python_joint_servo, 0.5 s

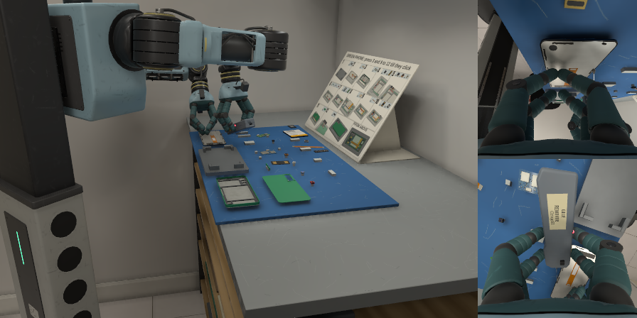R joints 83 20 -92 84 83 -99 -95, 474 -92 73, -9 -23 -97, -94 35 0, 31, tips 19 -24 131, 19 24 131, -19 27 131, -19 -24 130. L joints 64 25 -73 68 -74 86 -2, 470 42 42, -40 -50 -77, 78 -63 1, 0, tips 18 8 130, 19 -6 129, -19 -8 130, -19 9 131. Torso joints 711. Base. Camera -466 -881 401, 72 60 -33, 64 -77 -1
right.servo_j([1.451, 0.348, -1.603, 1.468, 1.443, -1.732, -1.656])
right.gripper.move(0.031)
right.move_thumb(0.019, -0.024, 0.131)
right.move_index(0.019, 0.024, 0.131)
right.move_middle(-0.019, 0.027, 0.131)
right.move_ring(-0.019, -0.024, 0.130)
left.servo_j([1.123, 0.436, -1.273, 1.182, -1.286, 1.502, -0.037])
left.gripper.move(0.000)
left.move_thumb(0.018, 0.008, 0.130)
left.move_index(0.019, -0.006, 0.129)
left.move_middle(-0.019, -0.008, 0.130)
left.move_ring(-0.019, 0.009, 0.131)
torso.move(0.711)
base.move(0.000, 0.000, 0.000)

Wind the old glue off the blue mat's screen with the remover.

right.servo_j([1.452, 0.342, -1.605, 1.460, 1.444, -1.737, -1.659])
right.gripper.move(0.017)
right.move_thumb(0.019, -0.006, 0.125)
right.move_index(0.018, -0.009, 0.115)
right.move_middle(-0.020, -0.003, 0.120)
right.move_ring(-0.020, 0.008, 0.115)
left.servo_j([1.119, 0.433, -1.276, 1.175, -1.288, 1.501, -0.039])
left.gripper.move(0.002)
left.move_thumb(0.019, 0.009, 0.131)
left.move_index(0.019, -0.009, 0.130)
left.move_middle(-0.019, -0.008, 0.131)
